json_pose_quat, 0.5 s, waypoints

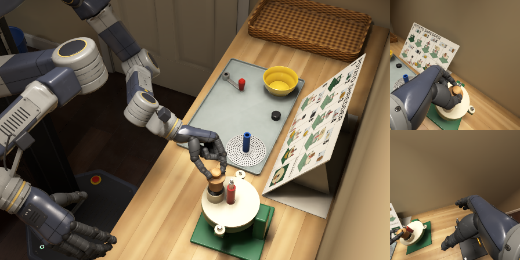R 525 -320 1219, 31 59 -74, 88 -47 -1, 96, tips 15 -12 123, 21 106 124, 4 106 125, -13 107 122, -28 104 102. L 620 -11 1043, 65 -47 -60, -59 -81 -1, 11, tips 15 -29 124, 15 -64 125, 7 -45 63, -10 -43 56, -22 -42 51. Base. Camera 917 -597 1997, -33 55 -77, 87 48 -3
{"right": {"position": [0.525, -0.320, 1.219], "rotation": [0.188, -0.800, -0.480, -0.307], "gripper": 0.096, "thumb": [0.015, -0.012, 0.123], "index": [0.021, 0.106, 0.124], "middle": [0.004, 0.106, 0.125], "ring": [-0.013, 0.107, 0.122], "little": [-0.028, 0.104, 0.102]}, "left": {"position": [0.620, -0.011, 1.043], "rotation": [0.134, 0.851, -0.278, 0.425], "gripper": 0.011, "thumb": [0.015, -0.029, 0.124], "index": [0.015, -0.064, 0.125], "middle": [0.007, -0.045, 0.063], "ring": [-0.010, -0.043, 0.056], "little": [-0.022, -0.042, 0.051]}, "base": [0.000, 0.000, 0.000]}

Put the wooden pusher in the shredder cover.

{"right": {"rotation": [0.187, -0.800, -0.480, -0.307]}, "left": {"position": [0.620, -0.011, 1.037], "rotation": [0.137, 0.850, -0.282, 0.424], "gripper": 0.000, "thumb": [0.016, -0.038, 0.121], "index": [0.017, -0.053, 0.122]}}
